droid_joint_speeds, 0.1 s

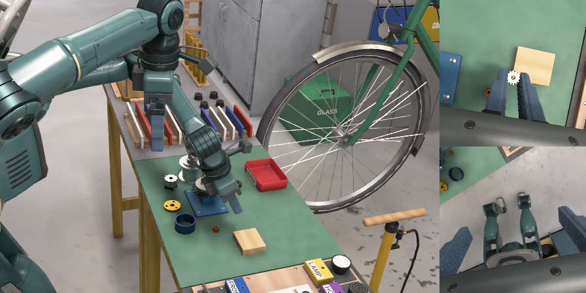R joints 150 22 -120 84 -36 97 -130, 402 -109 415, 0 0 -100, 0 -100 0, 110. L joints 99 18 -110 84 -105 71 86, 583 81 96, 41 11 -91, 26 -97 0, 14. Torso joints 404. Base. Camera 430 -971 904, 8 85 -52, 100 -6 7

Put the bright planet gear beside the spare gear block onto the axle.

[0.00, 0.00, 0.00, 0.02, 0.00, -0.02, 0.01, 0.00, 0.21, 0.67, -0.10, 1.00, -0.16, 0.08, 0.31, 0.94, 0.007, 0.000, 0.000, 0.00]
